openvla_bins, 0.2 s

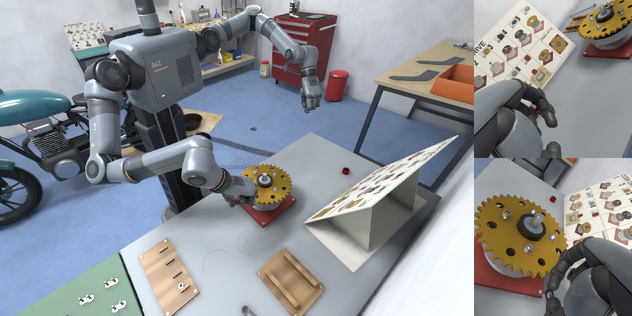R 17 137 672, 6 76 65, 96 -23 18, 1, tips 17 33 108, 25 56 109, 6 45 65, -13 42 58. L 300 -208 953, 5 75 66, -18 -64 75, 8, tips 17 -29 108, 25 -63 109, 6 -44 75, -13 -40 67. Base. Camera 668, -6 -75 -66

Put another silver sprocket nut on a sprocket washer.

161 111 134 129 142 140 0 128 128 128 128 128 128 128 128 128 128 128 128 128 128 128 128 128 128 20 128 128 128 128 128 128 128 128 128 128 128 128 128 128 128
